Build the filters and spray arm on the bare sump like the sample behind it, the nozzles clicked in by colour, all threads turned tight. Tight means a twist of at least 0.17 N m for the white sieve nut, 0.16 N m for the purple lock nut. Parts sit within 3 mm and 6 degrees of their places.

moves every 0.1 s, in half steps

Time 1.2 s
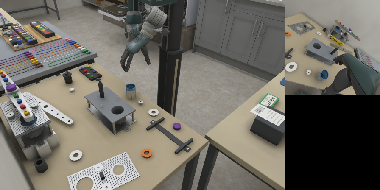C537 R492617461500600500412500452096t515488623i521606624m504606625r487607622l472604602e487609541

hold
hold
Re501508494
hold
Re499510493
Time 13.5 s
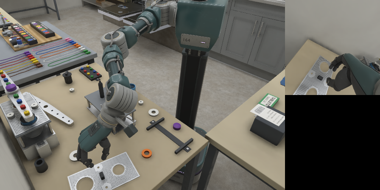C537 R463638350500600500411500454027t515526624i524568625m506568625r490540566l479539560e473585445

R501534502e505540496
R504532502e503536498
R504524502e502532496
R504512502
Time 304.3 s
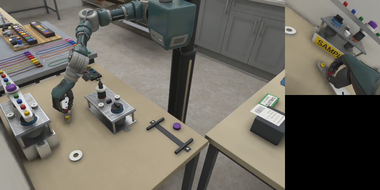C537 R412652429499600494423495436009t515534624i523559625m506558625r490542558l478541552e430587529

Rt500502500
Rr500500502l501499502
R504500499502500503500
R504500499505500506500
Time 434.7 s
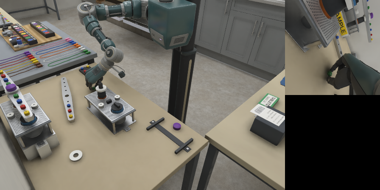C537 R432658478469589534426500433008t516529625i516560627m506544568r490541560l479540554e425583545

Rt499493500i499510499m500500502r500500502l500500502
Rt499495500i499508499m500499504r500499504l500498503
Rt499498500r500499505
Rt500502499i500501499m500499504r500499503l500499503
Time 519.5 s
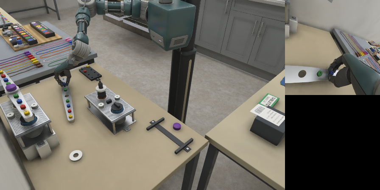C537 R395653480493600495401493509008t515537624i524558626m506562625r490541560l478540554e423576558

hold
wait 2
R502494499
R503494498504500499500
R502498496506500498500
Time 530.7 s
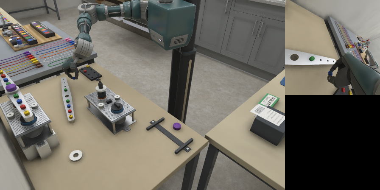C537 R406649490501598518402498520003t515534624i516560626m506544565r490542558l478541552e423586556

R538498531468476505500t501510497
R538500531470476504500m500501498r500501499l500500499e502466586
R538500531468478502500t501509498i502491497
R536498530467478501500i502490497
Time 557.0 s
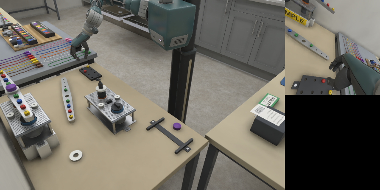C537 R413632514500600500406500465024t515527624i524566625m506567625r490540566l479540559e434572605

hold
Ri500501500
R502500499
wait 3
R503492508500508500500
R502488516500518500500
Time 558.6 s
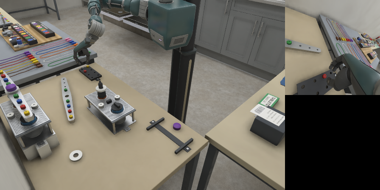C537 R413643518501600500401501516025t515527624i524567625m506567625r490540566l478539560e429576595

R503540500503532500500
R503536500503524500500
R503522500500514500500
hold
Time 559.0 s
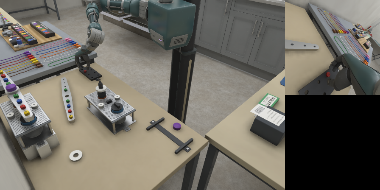C537 R413650519501600500406501534025t515527624i524567625m506567625r490540566l478539560e427580589

hold
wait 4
R502498499
hold
hold
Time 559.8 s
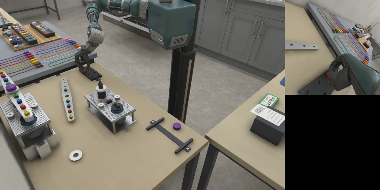C537 R413650519501600500406501534025t515527624i524567625m506567625r490540566l478539560e427580589

R503512500
R501524502e499508498
R501526502e499508496
R500520500e499506498
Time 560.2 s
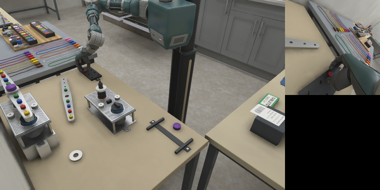C537 R413655519501600500406501534025t515527624i524567625m506567625r490540566l478539560e426581589

R503512500
hold
hold
Rt500501501i500497500m500498501
Rt500507500i500495500m500493500
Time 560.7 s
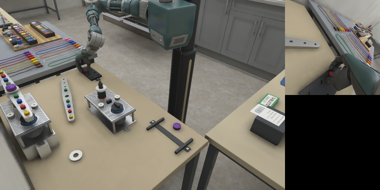C537 R413655519501600500406501534024t515527624i524566625m506566625r490540566l478539560e426582589

Rt500509500m500496500
Rt500506500i500494500m500495500
Rt500505500i500493499m500496500
Rt500501499i499497499m500499500
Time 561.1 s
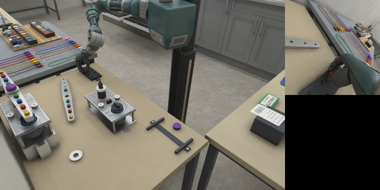C537 R413655519501600500406501534013t515532625i525562626m506560625r490540566l478539560e426581589

Rt501507498i499495498m500497499r500500499l501500499
Rt501511497i498494498m500496498r500500497l501500497
hold
Ri498494498r500500497
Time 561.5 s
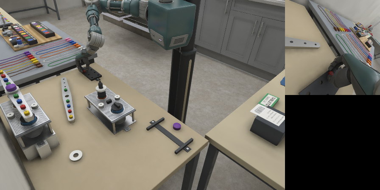C537 R412655519501600500406501534011t515535624i524562626m507560625r490540564l479539557e426582589

Rm499495498r500500497l501500497
Ri499493498
Rr500500497
R504500502r500500497l500500498
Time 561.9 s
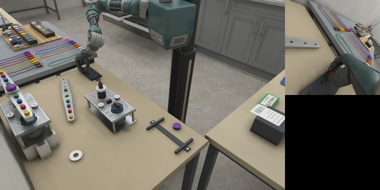C537 R412655519501600500406501534010t515535624i525561626m506560625r490540560l479539555e426582589

R504494502
R503484500
R499476493m500494498r500501498l500501498
R489474480t500505498i499499500m500496498
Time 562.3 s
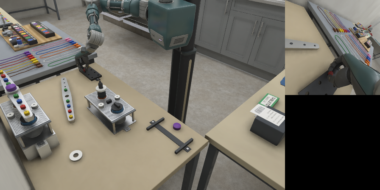C537 R412652518501600500406501534008t515536624i524558625m506559625r490540558l479540552e426581589

R469482455l500501499
R453492435r499502499l500501500e485494443
R444498420r499502500e484496428
R441498416e487500426
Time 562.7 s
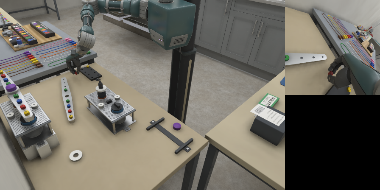C537 R402650504501600500406501534009t515535624i523558625m506559625r490542557l478541552e424579578

R444500420e490506421
R449500426t499507498i500498499m500495498r500500499e494506425
R460500440t499508498i500497499l500501499
R473504460r500501499
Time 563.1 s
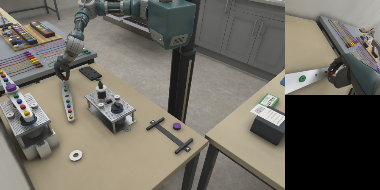C537 R392651490502600500406501534008t514535624i524558625m506559625r490542557l478542551e422580563

R488504482r500501499
Rt500505499i499500500m500496499
R502498499
Rr500500501l501499501
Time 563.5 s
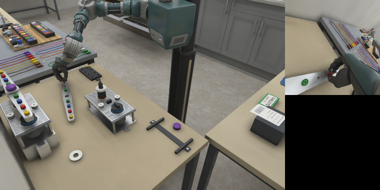C537 R391651489501600500406501534009t514535624i523558625m506560625r490543556l478542551e423581561

R502498499500500503500t500504499i500499500
R504500499496500508500r500499501
R507500499496500514500t500503499i500499500m500496498r500499501l500500501
R507502499496500511500r500499502l500500501
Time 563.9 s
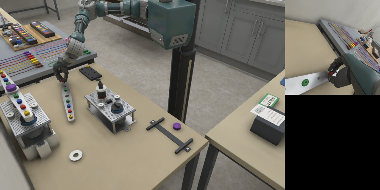C537 R391651489495600498406496534009t514535624i524558625m506560625r490542558l478541552e423581561

R504502499l500499502
R503504500i500501500m500497499
Rr500500501
R503502500t500503499
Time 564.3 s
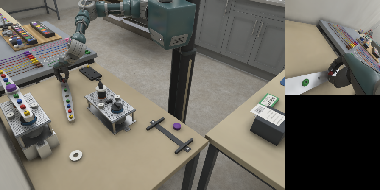C537 R391652489494600497406495534010t514535624i524559625m506560625r490542559l478540554e422582562

hold
R502500499i500499500l501500501
hold
Rt500502500m500498499
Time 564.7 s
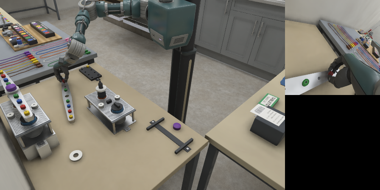C537 R391652489494600497406495534010t514534624i524559625m506559625r490542560l479540555e422582561

Rt500501500m500499500l500500499
Rt500499500i500501500m500501500
Ri500502500m500502500
Rt500498500i500503500m500502500
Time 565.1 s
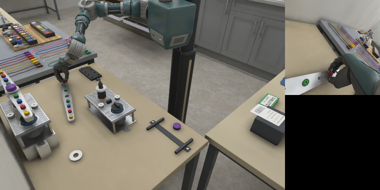C537 R391652489494600497406495534012t514533624i524560625m506561625r490542560l479540554e422582561

Rt500497500i500504500m500503500
Rr500500501l500500501
Rm500502500r500499503l500499502
Rt501499500r500498503l501498503
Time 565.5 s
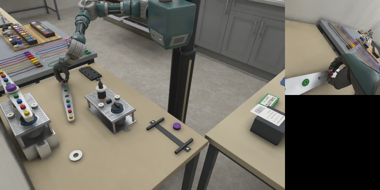C537 R391652489494600497406495534018t514530624i524563625m506563625r490541562l478539555e422582561

Rr500498503l501499503
R503496500r500500502
R503494500r500500502l500500502
R502490499502500499500r500500502
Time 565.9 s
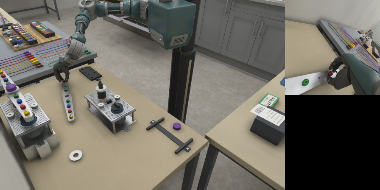C537 R391652489494600497406496534018t515530624i524563625m506564625r490540564l479538558e422582562

R501490502504500492500r500500502
R500492503506500488500l500501501
hold
R500498500502500496500
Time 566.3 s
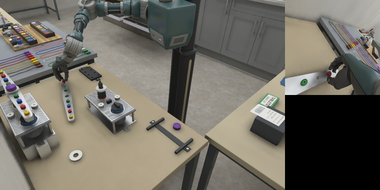C537 R391651489500600500406500534018t515530624i524563625m506564625r490540566l479539559e422581561

hold
hold
Rt500502500i500497500m500497500
R503500500t500505500i500495500m500495500
hold
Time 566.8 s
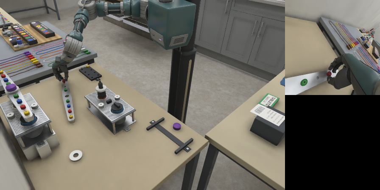C537 R391651489501600500406501534014t515532624i524561625m506561625r490540566l479539559e422581561

Rt500504500i500495500m500495500
Rt500504500i500495500m500495500
Rt501500500i500496500m500495500
Rt500499500i500500499m500495500
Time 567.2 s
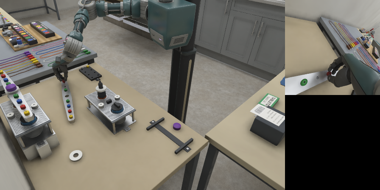C537 R391651489501600500406501534006t515535625i524557626m506555626r490540566l479539559e422581561

Rt500502499i499498499m500499499
Rt500507498i499496499m500499499r500500499l500500499
Rt501506499r500500497l500500498
Rt501505499l501500497
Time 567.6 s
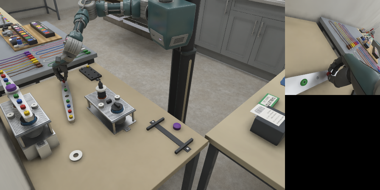C537 R391651490501600500406501534003t515536624i524556626m506554625r490540565l478539558e422581561

Rr500500497
Rt501503499r500501498l500501498
Rr500501498
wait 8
R503500500
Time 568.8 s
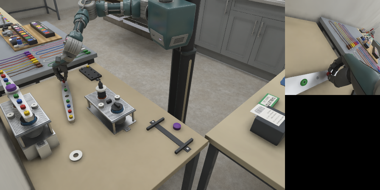C537 R391651490501600500406501534003t515536624i524556626m506554625r490541561l478540555e422581561

hold
hold
hold
hold
R504504502
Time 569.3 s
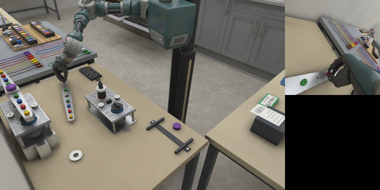C537 R391651490501600500406501534003t515536624i524556626m506554625r490541561l478540555e422581561

R504508502
hold
hold
hold
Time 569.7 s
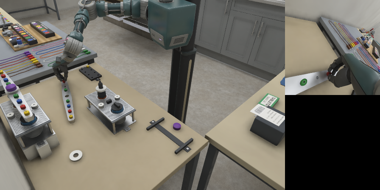C537 R391651490501600500406501534003t515536624i524556626m506553625r490541561l478540555e422581562

R504512499i499496498r500500499l501500499
R506516501t501504499i499495498
R506516501r499501498
Rl500500499
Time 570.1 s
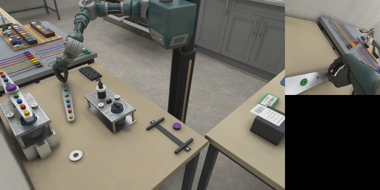C537 R391652490500600500406500534003t514536624i524555625m506553625r490541561l479540555e422582562

Rt502505499
hold
hold
R504520502
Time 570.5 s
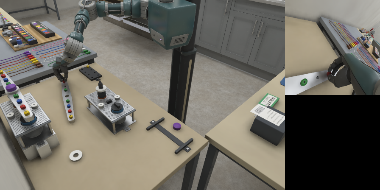C537 R391652490500600500406500534003t514536624i524555625m506553625r490542559l478540554e422582561

R504524502
Rt501506498i499497499
hold
hold
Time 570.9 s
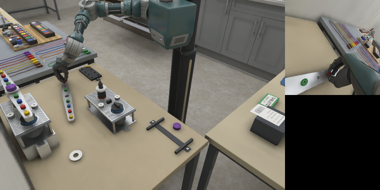C537 R391652490500600500406500534003t514536624i524555625m506553624r490542559l478540554e422582561

R505524503
R505528503
R504528505
hold
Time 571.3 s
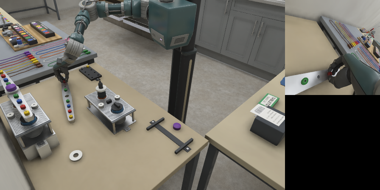C537 R391653490500600499406501534005t513534624i524556625m506554625r490542559l478540554e423583561

R501522504
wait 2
R502516503
R501510502e499496496
R503506500
R503504500
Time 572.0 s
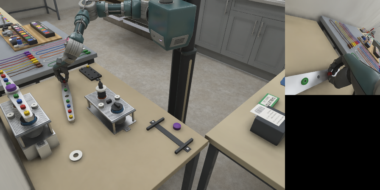C537 R391653490501600500406501534005t513534624i524556625m506554625r490542559l478540554e423582561

R503504500
R503504500
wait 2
R503502500t501504500i500498500
Rt500499500i500499500m500499500
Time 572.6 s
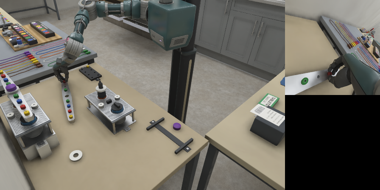C537 R391653490501600500406501534006t513535624i524556626m506554625r490542559l478540554e423581561

R503500500i500501500m500501500
Rt500498500i500502500m500502500
R504498499t500498500i500503500m500503500
R504496499t500497500i500503500m500504500
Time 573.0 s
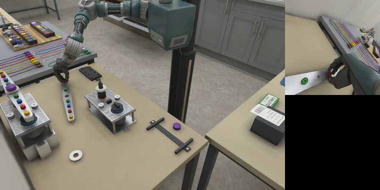C537 R391653490501600500406501534010t513532624i524559626m506556625r490542559l478540554e422581561

R506492498t501495500i499507499m500508500r500500502l500500502
Rt502496500i499505500r500498503l500500503
R503494498t502499500r500498504
Rt501501500r500499504
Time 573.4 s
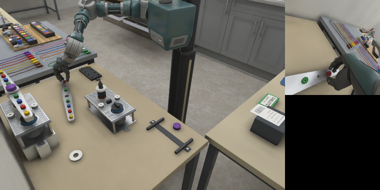C537 R392652490501600500406501534020t514529624i523564626m506564625r490540563l478540557e422581561

Rr500500502l500500502
Rr500500502
R504500499502500503500r500500502
R506500498507500515500
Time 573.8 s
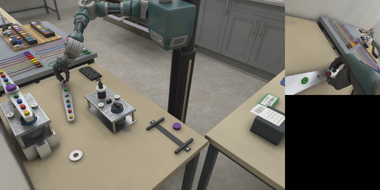C537 R392652490499600501406499534019t515530624i523564626m506564625r490540566l478540558e423581561

R510500497511500527500l501499501
R513500494513500536500
R513502494515500534500
R508502497509500521500
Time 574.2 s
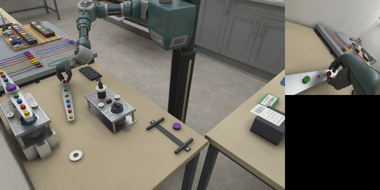C537 R393652489477597510409475533019t515530624i523564626m506564625r490540566l479539559e423581554

hold
R501498502500500503500
hold
hold
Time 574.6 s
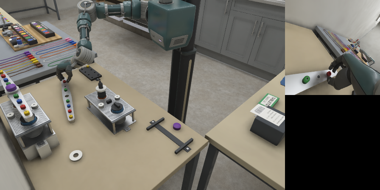C537 R393652489475596510409473533019t515530624i523564626m506564625r490540566l479539559e423582553

Rt500502500i500496500m500498500
Rt500504500i500494500m500495500
R503498498i500494499
Rt500504500i500494499m500495500
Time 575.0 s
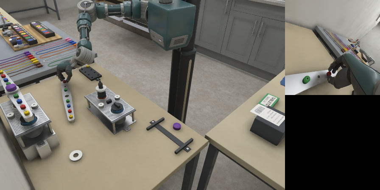C537 R393652489475596510409473533011t515533624i523558625m506559625r490540566l479539559e423582553

Rt500504500i500494500m500495500
Ri500496500m500495500
Rt500504500i500501500m500495500
Rt500504500m500495500
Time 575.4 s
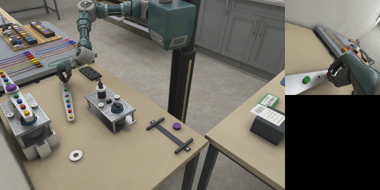C537 R393651489475596510409473533004t515537624i524556626m506554626r490540566l479539559e423582553

Rt500502500m501500500
R502500499t501503499i500496499m500498498r500500499
Rt501504498i499495499m500497498r500500497l500500497
hold
Ri499497500r500500497
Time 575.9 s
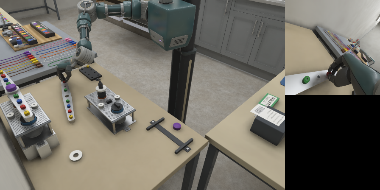C537 R393652489475596510409473533002t515537624i523555625m506554625r490540564l478539557e423582553

Rr500501498l501501498
Rt500503499r500501498
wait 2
Rt500504499i500497499r500501498
Rl500500499
hold
Rl500500499
Rr500500499
hold
R501502502
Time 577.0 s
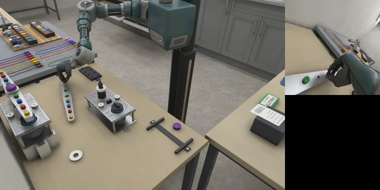C537 R393651489475596510409473533001t515538624i524554626m506554626r490541559l479540554e423582553

R500502500498500494500
R498502501496500488500
R497502502494500487500
R497502502494500487500e497496515
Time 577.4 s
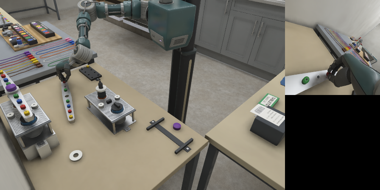C537 R392651489481598508408479533001t515538624i524554626m506553625r490541559l479540554e423582555

R497502502494500487500
R497502502494500487500
hold
hold
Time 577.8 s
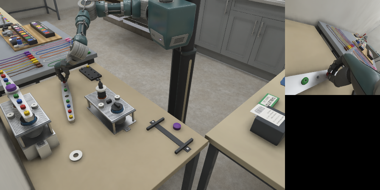C537 R392651489489599504407488534000t515538624i524553625m506553625r490541559l479540554e423581558

R500502500
hold
Ri499498499m500498499
R504502499503500508500t500501500i500502500m500502500r500500501l500500501
R508502497508500517500t500495500i501508500m500509500r500500503l500500503
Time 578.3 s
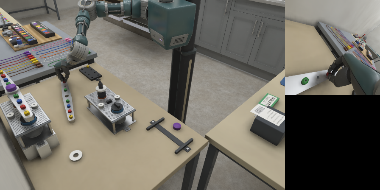C537 R392651489486599506407485534001t515538624i524554625m506553625r490541560l478540554e423581557

R511502494511502520500t500490500i500512500m500513500r500500504
R511500494511502520500t500489500i500512500m500511500l500500503
R508498497506500513500i500509500r500500502
R504498499t500497500i500503500r500500502
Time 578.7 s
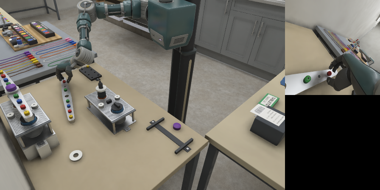C537 R393652488475596511410473533024t515527624i524567625m506566625r490541564l478540558e423582552

Rl500500501
Rr500500502
Rr500499501
Rr500499501l501499501
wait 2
R502502499
R502506499500500503500
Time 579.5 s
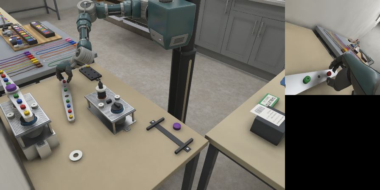C537 R393652489475596511410473533024t515527624i524567625m506566625r490540566l479539559e423582552

R500508500
R501506502
R501504502
hold
